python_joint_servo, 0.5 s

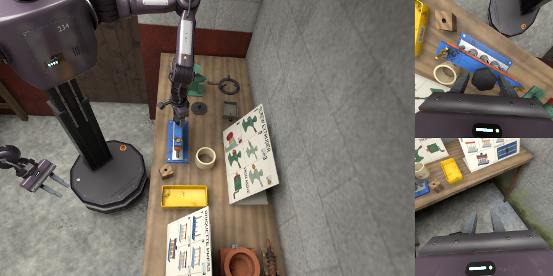R joints 16 92 -82 130 20 -21 -119, 355 -266 216, 66 26 -71, 38 -93 0, 31. L joints 94 61 -124 110 -60 -8 -154, 398 291 203, 0 0 -100, -94 34 0, 66. Torso joints 930. Base. Camera 906 -224 1162, -30 47 -83, 73 67 12
right.servo_j([0.280, 1.602, -1.438, 2.271, 0.350, -0.367, -2.069])
right.gripper.move(0.031)
left.servo_j([1.638, 1.058, -2.168, 1.917, -1.046, -0.146, -2.679])
left.gripper.move(0.066)
torso.move(0.930)
base.move(0.000, 0.000, 0.000)

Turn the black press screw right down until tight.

right.servo_j([0.281, 1.604, -1.438, 2.274, 0.349, -0.367, -2.068])
left.servo_j([1.546, 1.087, -2.048, 1.912, -1.097, -0.176, -1.645])
